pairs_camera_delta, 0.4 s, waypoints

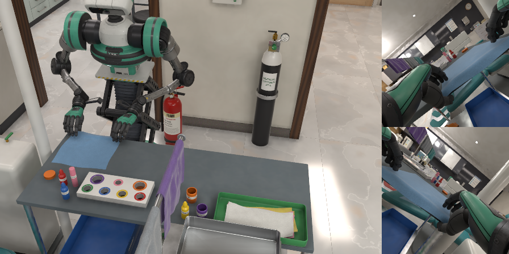R -547 31 1835, -2 100 -4, -1 -4 -100, 44, tips 15 18 124, 21 76 125, 4 78 125, -13 75 122, -28 77 109. L -344 57 1805, -22 97 -1, 29 7 96, 43, tips 15 -18 124, 21 -75 125, 4 -77 125, -13 -75 122, -28 -77 109. Base. Camera 1115, 1 -81 -59

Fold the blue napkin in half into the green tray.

R: position x=+1 y=-6 z=+2 rotation rx=+0.0 ry=-0.4 rz=-0.2 grip=-13 thumb thumb_x=+0 thumb_y=+5 thumb_z=+0 index index_x=+0 index_y=-6 index_z=+0 middle middle_x=+0 middle_y=-7 middle_z=+0 ring ring_x=+0 ring_y=-7 ring_z=+0 little little_x=+0 little_y=-7 little_z=+0 | L: position x=+2 y=-6 z=+2 grip=-12 thumb thumb_x=+0 thumb_y=-6 thumb_z=+0 index index_x=+0 index_y=+6 index_z=+0 middle middle_x=+0 middle_y=+8 middle_z=+0 ring ring_x=+0 ring_y=+5 ring_z=+0 little little_x=+0 little_y=+6 little_z=+0 | base forward=+0 left=+0 turn_left=+0.0
